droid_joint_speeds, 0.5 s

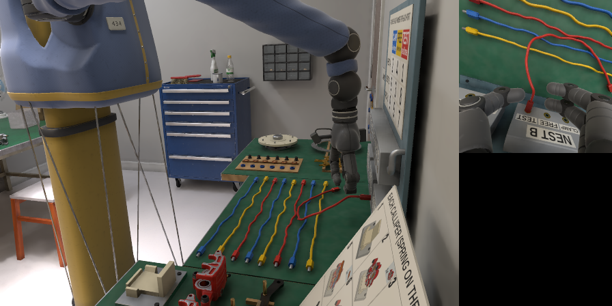R joints 92 20 -118 74 -62 7 34, 914 -125 118, 5 1 -100, -37 93 -1, 34, tips 0 -29 159, 15 28 160, -15 27 160. Torso joints 844. Base. Camera 1049 -1067 499, -42 86 -29, 90 43 -5

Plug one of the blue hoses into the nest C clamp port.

[-0.04, 0.22, 0.16, 0.19, -0.14, -0.12, 0.96, 0.77, 0.000, 0.000, 0.000, 0.000, 0.000, 0.000, 0.000, 0.000, 0.000, -0.012, 0.000, 0.000, 0.000]
